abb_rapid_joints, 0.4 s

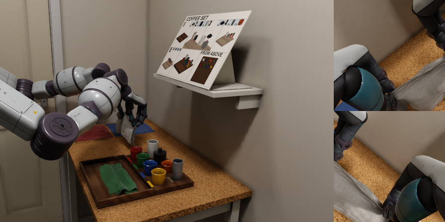R joints 60 27 -45 93 27 -80 40, 801 -102 159, -1 0 -100, 100 4 -1, 0, tips 20 49 153, 26 63 154, 6 61 153. L joints 60 22 -43 88 31 -76 25, 819 55 161, 0 0 -100, -96 26 0, 0, tips 21 -47 153, 30 -63 155, 6 -61 153. Torso joints 537. Base. Camera 190 -1264 570, 55 80 -26, 83 -56 4
T_ROB_R: MoveAbsJ [59.9,26.9,-45.4,93.5,26.8,-80.4,39.9], vmax, fine, tool0;
T_ROB_R: g_MoveTo 0.0;
T_ROB_R: Set_thumb [20.5,49.4,152.8];
T_ROB_R: Set_index [25.8,62.5,153.8];
T_ROB_R: Set_middle [6.1,60.6,153.0];
T_ROB_L: MoveAbsJ [60.5,22.0,-43.1,88.5,30.7,-75.9,25.4], vmax, fine, tool0;
T_ROB_L: g_MoveTo 0.0;
T_ROB_L: Set_thumb [21.2,-47.3,152.8];
T_ROB_L: Set_index [29.9,-63.4,155.2];
T_ROB_L: Set_middle [6.0,-60.6,153.2];
Set_torso [537.1];
Set_base [0.0,0.0,0.0];

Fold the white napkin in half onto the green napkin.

T_ROB_R: MoveAbsJ [57.4,30.1,-45.3,100.2,26.9,-82.4,42.3], vmax, fine, tool0;
T_ROB_R: Set_thumb [25.3,76.8,141.0];
T_ROB_R: Set_index [29.0,44.6,145.8];
T_ROB_R: Set_middle [6.7,53.4,148.9];
T_ROB_L: MoveAbsJ [57.9,23.6,-43.1,95.3,29.6,-78.7,28.3], vmax, fine, tool0;
T_ROB_L: Set_thumb [24.7,-76.2,140.6];
T_ROB_L: Set_index [28.0,-40.5,144.8];
T_ROB_L: Set_middle [6.6,-54.0,149.7];
Set_base [0.0,0.1,0.0];
